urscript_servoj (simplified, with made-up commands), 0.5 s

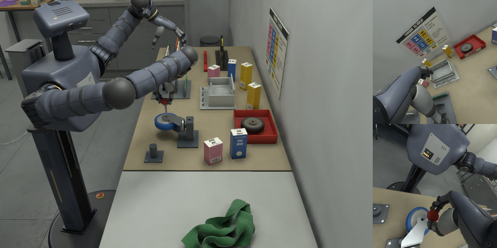R joints 108 10 -96 76 145 -95 -94, 427 30 172, 0 0 -100, -95 32 0, 25, tips 15 25 124, 24 65 126, 6 66 125, -10 43 56, -22 42 51. L joints 146 63 -98 126 98 -104 79, 388 270 304, 0 -1 -100, -93 -37 0, 96, tips 15 19 119, 21 -113 120, 4 -113 122, -13 -113 118, -28 -110 98. Torso joints 632. Base. Camera 776 -1053 801, -20 81 -55, 98 22 -3
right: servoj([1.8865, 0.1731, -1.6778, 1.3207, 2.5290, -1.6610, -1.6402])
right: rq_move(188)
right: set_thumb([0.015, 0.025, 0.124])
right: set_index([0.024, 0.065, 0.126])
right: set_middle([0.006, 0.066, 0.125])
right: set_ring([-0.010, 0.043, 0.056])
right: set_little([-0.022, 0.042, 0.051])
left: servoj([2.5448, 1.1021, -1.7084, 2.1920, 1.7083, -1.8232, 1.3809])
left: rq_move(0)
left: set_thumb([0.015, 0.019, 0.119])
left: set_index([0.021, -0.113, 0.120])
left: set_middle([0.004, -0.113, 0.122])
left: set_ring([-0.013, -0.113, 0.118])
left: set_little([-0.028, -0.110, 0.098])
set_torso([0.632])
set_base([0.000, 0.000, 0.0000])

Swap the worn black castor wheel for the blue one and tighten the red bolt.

right: servoj([1.8641, 0.1068, -1.6726, 1.2693, 2.4919, -1.7876, -1.8263])
right: rq_move(227)
right: set_thumb([0.016, 0.047, 0.118])
right: set_index([0.022, 0.051, 0.122])
right: set_middle([0.006, 0.057, 0.121])
right: set_little([-0.021, 0.042, 0.051])
left: servoj([2.5466, 1.1005, -1.7072, 2.1892, 1.7104, -1.8250, 1.3798])
left: set_thumb([0.015, 0.019, 0.120])
left: set_middle([0.004, -0.112, 0.121])
set_torso([0.631])
set_base([0.000, 0.000, -0.0002])
